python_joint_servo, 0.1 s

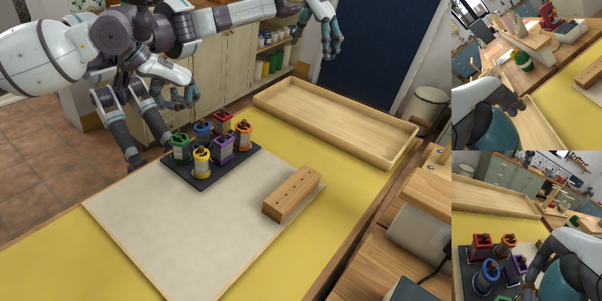R joints 138 64 -75 125 101 -68 14, 606 -148 202, 2 6 -100, 62 78 6, 2, tips 24 41 132, 27 71 135, 9 56 79. L joints 149 67 -77 114 86 -91 44, 674 322 295, 0 0 -100, -100 4 0, 119, tips 21 14 152, 30 -130 154, 6 -130 154. Torso joints 269. Camera 1202 -523 651, -56 52 -64, 66 75 4
right.servo_j([2.414, 1.118, -1.312, 2.178, 1.770, -1.185, 0.242])
right.gripper.move(0.002)
right.move_thumb(0.024, 0.041, 0.132)
right.move_index(0.027, 0.071, 0.135)
right.move_middle(0.009, 0.056, 0.079)
left.servo_j([2.604, 1.173, -1.341, 1.983, 1.496, -1.588, 0.763])
left.gripper.move(0.119)
left.move_thumb(0.021, 0.014, 0.152)
left.move_index(0.030, -0.130, 0.154)
left.move_middle(0.006, -0.130, 0.154)
torso.move(0.269)

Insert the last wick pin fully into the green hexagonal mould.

right.servo_j([2.401, 1.124, -1.315, 2.186, 1.758, -1.175, 0.242])
right.gripper.move(0.000)
right.move_thumb(0.025, 0.050, 0.128)
right.move_index(0.029, 0.061, 0.130)
